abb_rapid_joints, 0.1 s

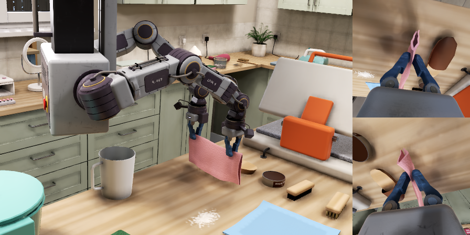R joints 111 -13 13 56 13 -54 -104, 512 -89 131, 0 0 -100, -94 -33 1, 5. L joints 119 -4 31 79 32 -39 -72, 451 84 131, -1 0 -100, 94 33 -1, 4. Torso joints 686. Base. Camera -159 -1231 671, 36 88 -31, 93 -36 6
T_ROB_R: MoveAbsJ [111.3,-12.9,13.1,56.2,13.3,-54.3,-103.7], vmax, fine, tool0;
T_ROB_R: g_MoveTo 4.8;
T_ROB_L: MoveAbsJ [118.9,-4.3,31.2,79.1,32.4,-38.6,-72.2], vmax, fine, tool0;
T_ROB_L: g_MoveTo 4.1;
Set_torso [686.0];
Set_base [0.0,0.0,0.0];

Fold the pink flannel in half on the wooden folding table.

T_ROB_R: MoveAbsJ [110.9,-13.0,13.0,55.5,13.2,-54.3,-103.7], vmax, fine, tool0;
T_ROB_R: g_MoveTo 6.2;
T_ROB_L: MoveAbsJ [118.7,-4.4,30.9,78.7,32.3,-38.5,-72.4], vmax, fine, tool0;
T_ROB_L: g_MoveTo 0.0;
Set_base [-0.1,0.1,0.0];
